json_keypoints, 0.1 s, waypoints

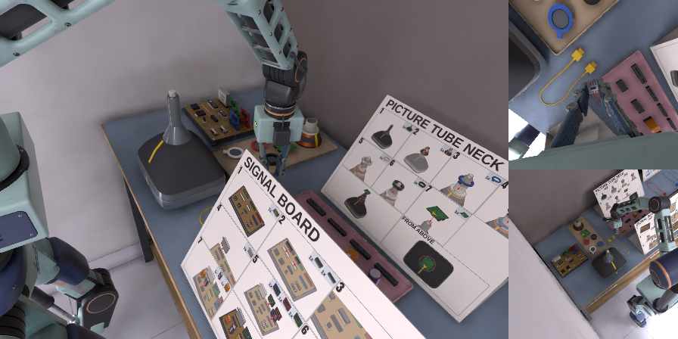R 555 -47 98, 0 0 -100, 93 -38 0, 19. Base. Camera 182 -525 624, 43 64 -64, 86 -51 6
{"arm": {"points": [555.0, -47.3, 218.4, 537.1, -39.7, 98.3, 573.6, -54.6, 98.4]}, "base": [0.0, 0.0, 0.000]}

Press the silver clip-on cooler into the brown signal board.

{"arm": {"points": [555.9, 21.2, 218.5, 544.5, 30.4, 98.5, 568.7, 14.3, 98.5]}, "base": [0.0, -0.4, 0.000]}
